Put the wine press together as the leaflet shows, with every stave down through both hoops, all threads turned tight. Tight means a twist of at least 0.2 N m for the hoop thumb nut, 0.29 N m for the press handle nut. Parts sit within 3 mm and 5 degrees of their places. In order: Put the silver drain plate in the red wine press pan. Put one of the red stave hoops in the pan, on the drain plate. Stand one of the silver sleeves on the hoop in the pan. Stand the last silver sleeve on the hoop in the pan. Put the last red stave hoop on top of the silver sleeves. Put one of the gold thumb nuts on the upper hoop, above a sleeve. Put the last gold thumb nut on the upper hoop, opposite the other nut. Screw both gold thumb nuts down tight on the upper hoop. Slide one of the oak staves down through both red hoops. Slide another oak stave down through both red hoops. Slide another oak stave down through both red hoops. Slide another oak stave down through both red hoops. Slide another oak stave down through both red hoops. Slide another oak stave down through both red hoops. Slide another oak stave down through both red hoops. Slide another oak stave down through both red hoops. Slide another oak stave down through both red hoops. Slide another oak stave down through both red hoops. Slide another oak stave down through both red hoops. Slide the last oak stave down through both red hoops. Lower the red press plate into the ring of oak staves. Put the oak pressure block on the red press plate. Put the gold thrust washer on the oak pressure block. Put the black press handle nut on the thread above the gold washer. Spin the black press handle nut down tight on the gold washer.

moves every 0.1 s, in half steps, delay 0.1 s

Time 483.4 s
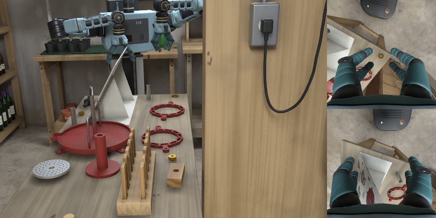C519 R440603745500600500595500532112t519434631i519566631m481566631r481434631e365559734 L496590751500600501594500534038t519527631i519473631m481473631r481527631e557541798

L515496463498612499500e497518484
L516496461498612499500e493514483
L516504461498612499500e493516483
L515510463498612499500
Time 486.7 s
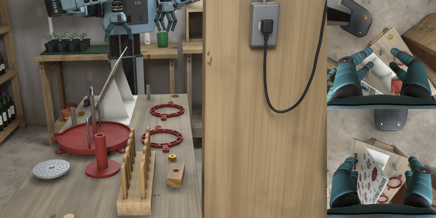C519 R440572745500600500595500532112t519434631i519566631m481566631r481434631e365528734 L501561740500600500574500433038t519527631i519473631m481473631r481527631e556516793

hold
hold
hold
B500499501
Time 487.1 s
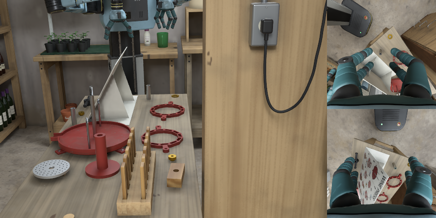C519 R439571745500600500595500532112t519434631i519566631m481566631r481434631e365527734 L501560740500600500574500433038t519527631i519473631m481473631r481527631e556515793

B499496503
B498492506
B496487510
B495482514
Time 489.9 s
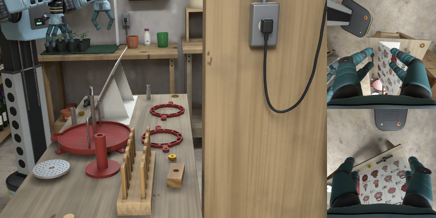C519 R370571705500600500543500590112t519434631i519566631m481566631r481434631e326527643 L416560745500600500600500506038t519527631i519473631m481473631r481527631e417515821

B484432552
B484434551
B485436550
B486439548
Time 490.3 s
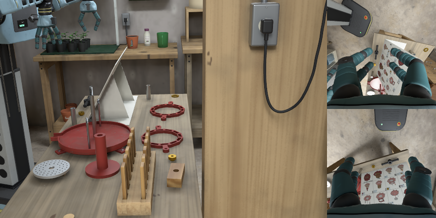C519 R361571691500600500528500596112t519434631i519566631m481566631r481434631e328527624 L401559738500600500598500521038t519527631i519473631m481473631r481527631e390515813

B486442545
B486444543
B487447541
B488451539
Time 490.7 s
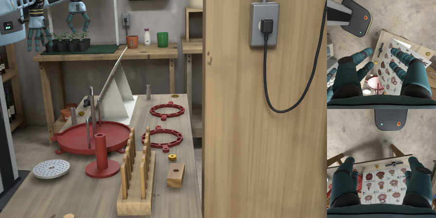C519 R356571679500600500516500599112t519434631i519566631m481566631r481434631e331527608 L389559730500600500594500534038t519527631i519473631m481473631r481527631e368515804

B489455535
B490459532
B491463529
B491467526
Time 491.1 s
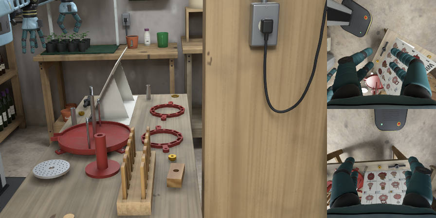C519 R353571669500600500506500600112t519434631i519566631m481566631r481434631e335527596 L381559724500600500590500543038t519527631i519473631m481473631r481527631e353515795

B492471522
B493476519
B495480516
B496485512
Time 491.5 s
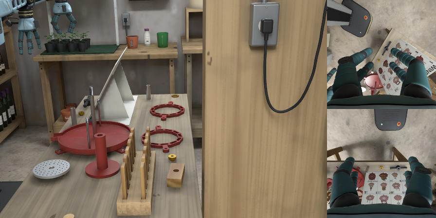C519 R352571663500600500500500600112t519434631i519566631m481566631r481434631e338527589 L376559719500600500588500548038t519527631i519473631m481473631r481527631e344515789

B497490508
B499495504
B501497501
B506496500
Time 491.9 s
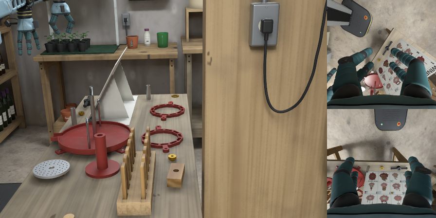C519 R352571661500600500499500600112t519434631i519566631m481566631r481434631e339527587 L375559718500600500587500549038t519527631i519473631m481473631r481527631e342515787

B512493500
B519488500
B525483500
B532479500
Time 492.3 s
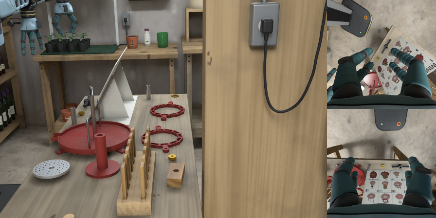C519 R359571657500600500499500600112t519434631i519566631m481566631r481434631e347527583 L382559714500600499587500549038t519527631i519473631m481473631r481527631e350515782

B537476500
B542473499
B546470499
B550468500
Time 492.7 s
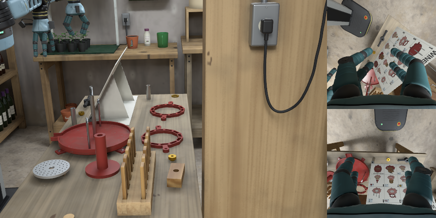C519 R377571646500600500499500600112t519434631i519566631m481566631r481434631e364527571 L400559703500600500587500549038t519527631i519473631m481473631r481527631e367515771

B553466500
B555464500
B557462500
B558462500
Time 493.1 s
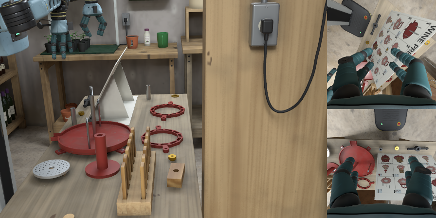C519 R400571631500600500499500600112t519434631i519566631m481566631r481434631e388527556 L424560688500600500587500549038t519527631i519473631m481473631r481527631e391515756

B558462500
B557462500
B556463500
B554465499
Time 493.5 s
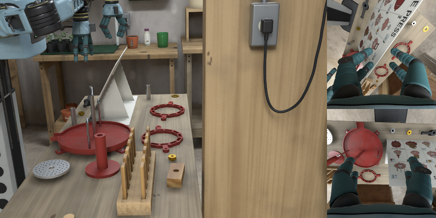C519 R425571615500600500499500600112t519434631i519566631m481566631r481434631e412527541 L449560671500600500587500549038t519527631i519473631m481473631r481527631e416515740

B552467499
B548469500
B544471500
B539474500
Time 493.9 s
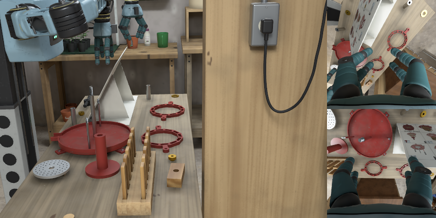C519 R446571601500600500499500600112t519434631i519566631m481566631r481434631e433527527 L470560658500600500587500549038t519527631i519473631m481473631r481527631e437515727

B534478500
B528482500
B522486500
B515490500
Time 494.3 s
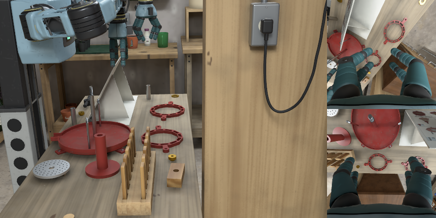C519 R459571593500600500499500600112t519434631i519566631m481566631r481434631e446527519 L483560650500600500587500549038t519527631i519473631m481473631r481527631e449515719

B508494500
hold
hold
hold
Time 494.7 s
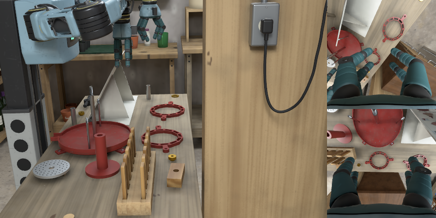C519 R460571592500600500499500600112t519434631i519566631m481566631r481434631e448527518 L484559649500600500587500549038t519527631i519473631m481473631r481527631e451515717

hold
hold
hold
hold
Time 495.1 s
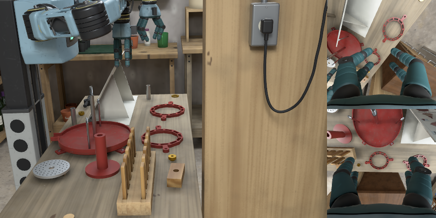C519 R461571592500600500499500600112t519434631i519566631m481566631r481434631e448527518 L484560649500600500587500549038t519527631i519473631m481473631r481527631e451515717

hold
hold
hold
hold
R514508471500524494500
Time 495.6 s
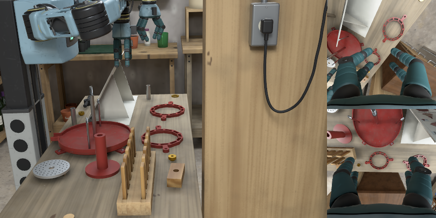C519 R461571592500600500499500600112t519434631i519566631m481566631r481434631e448527518 L484559649500600500587500549038t519527631i519473631m481473631r481527631e451515717

R531518443498550487500
R549526415496576482500
R557530404493588478500
R562532397489600477500
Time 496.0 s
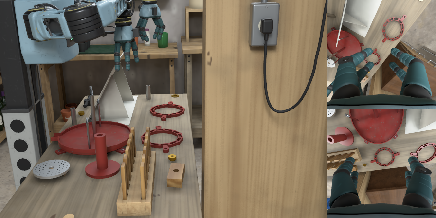C519 R467574582507600498530500595112t519434631i519566631m481566631r481434631e440530510 L484559649500600500587500549038t519527631i519473631m481473631r481527631e451515717

R557532397483606477500
R544532399478610479500
R528532402474612482500e491506495
R512532405473612486500e495506496
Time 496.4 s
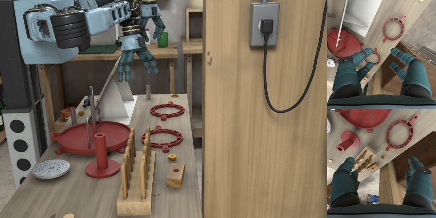C519 R477580563512597481582501558112t519434631i519566631m481566631r481434631e435532506 L484560649500600500587500549038t519527631i519473631m481473631r481527631e451515717

R497532406472612490500e498506499
R480534406470610496500
R464536411468610501500
R439538421470610506500
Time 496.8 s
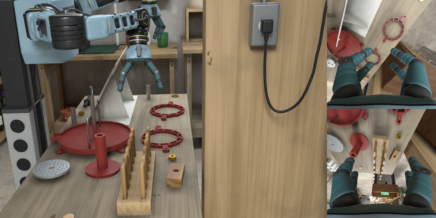C519 R476586546496592461600501493112t519434631i519566631m481566631r481434631e433534505 L484559649500600500587500549038t519527631i519473631m481473631r481527631e451515717

R417538435471610511500e477514486
R396538451474606514500e465506479
R384536463477602517500
R377534471483594519500
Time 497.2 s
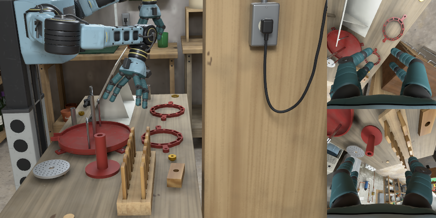C519 R461593534463584460574500432112t519434631i519566631m481566631r481434631e427536502 L484560649500600500587500549038t519527631i519473631m481473631r481527631e451515717

R373534474486586521500
R372532478491570518500
R371532480495554515500
R371534482497532508500
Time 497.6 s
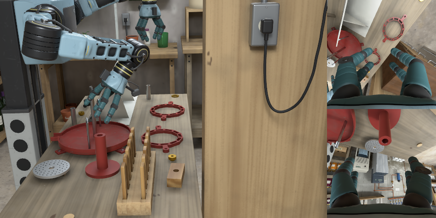C519 R438599530439576479532500405112t519434631i519566631m481566631r481434631e411537496 L484559649500600500587500549038t519527631i519473631m481473631r481527631e451515717

R373540481499514504500
R381552483
R391566485
R408586489
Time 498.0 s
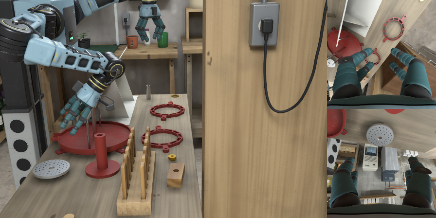C519 R416608527435575485523500403112t519434631i519566631m481566631r481434631e394535495 L484559649500600500587500549038t519527631i519473631m481473631r481527631e451515717

R429600492
R455602495
R475592498
R489560500
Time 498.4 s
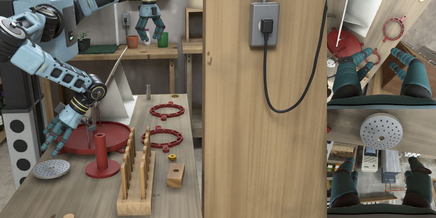C519 R405625525434574484523500403112t519434631i519566631m481566631r481434631e397537495 L484559649500600500587500549038t519527631i519473631m481473631r481527631e451515717

hold
hold
hold
hold
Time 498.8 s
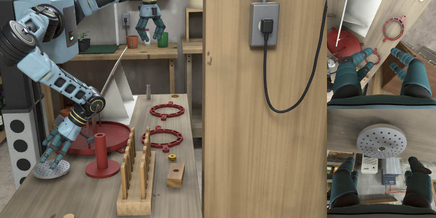C519 R404631525435574484523500403112t519434631i519566631m481566631r481434631e399538495 L484559649500600500587500549038t519527631i519473631m481473631r481527631e451515717

hold
hold
hold
R499498504
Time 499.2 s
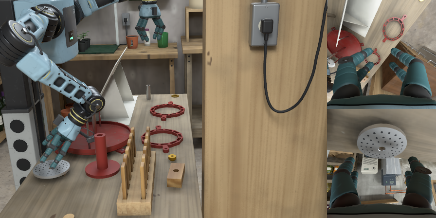C519 R404631525435574485523500403112t519434631i519566631m481566631r481434631e399538495 L484560649500600500587500549038t519527631i519473631m481473631r481527631e451515717

hold
hold
hold
R500514500
R502530501
